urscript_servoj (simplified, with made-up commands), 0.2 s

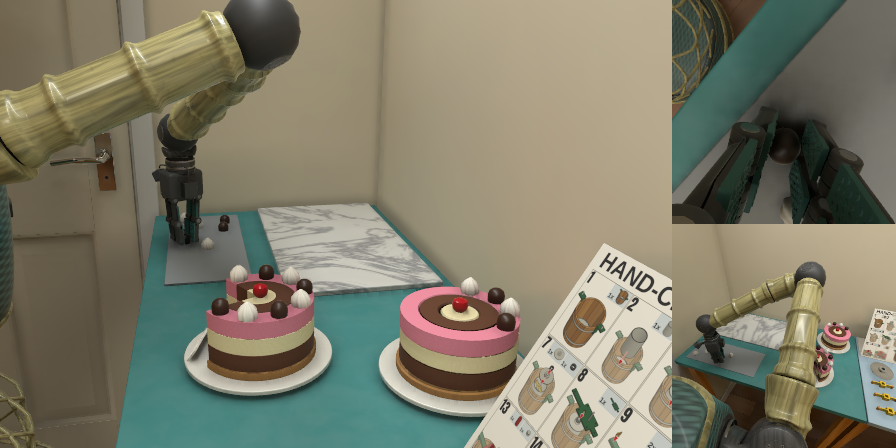R joints 115 19 62 121 103 62 -3, 545 65 19, -1 0 -100, 100 9 -1, 22. Torso joints 593. Camera 105 -1199 481, 53 79 -32, 83 -55 2
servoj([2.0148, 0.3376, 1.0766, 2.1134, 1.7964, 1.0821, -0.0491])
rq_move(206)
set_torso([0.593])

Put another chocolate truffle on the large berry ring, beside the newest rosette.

servoj([2.0433, 0.3624, 1.0972, 2.1189, 1.8341, 1.1071, -0.0793])
rq_move(216)
